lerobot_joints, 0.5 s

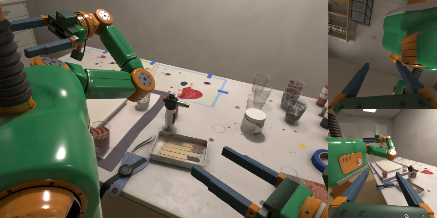R joints 63 48 -58 75 -24 93 -75, 326 -71 1064, -39 92 -7, 91 38 -17, 80. L joints 67 9 59 122 0 92 -112, 26 240 1196, -80 -60 3, 56 -76 -33, 80. Torso joints 773. Camera 137 -286 1355, 31 76 -57, 94 -35 5
{"right_j1.pos": 62.6, "right_j2.pos": 48.2, "right_j3.pos": -57.5, "right_j4.pos": 75.2, "right_j5.pos": -24.0, "right_j6.pos": 92.8, "right_j7.pos": -74.7, "right_grip.pos": 100, "left_j1.pos": 67.1, "left_j2.pos": 9.3, "left_j3.pos": 58.8, "left_j4.pos": 121.6, "left_j5.pos": -0.2, "left_j6.pos": 92.0, "left_j7.pos": -111.9, "left_grip.pos": 100, "t1.pos": 773.1}

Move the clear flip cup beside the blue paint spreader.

{"right_j1.pos": 62.5, "right_j2.pos": 48.1, "right_j3.pos": -57.6, "right_j4.pos": 75.2, "right_j5.pos": -24.0, "right_j6.pos": 92.8, "right_j7.pos": -74.8, "right_grip.pos": 100, "left_j1.pos": 32.0, "left_j2.pos": 14.4, "left_j3.pos": 68.1, "left_j4.pos": 115.1, "left_j5.pos": -18.4, "left_j6.pos": 97.0, "left_j7.pos": -102.8, "left_grip.pos": 100, "t1.pos": 773.5}
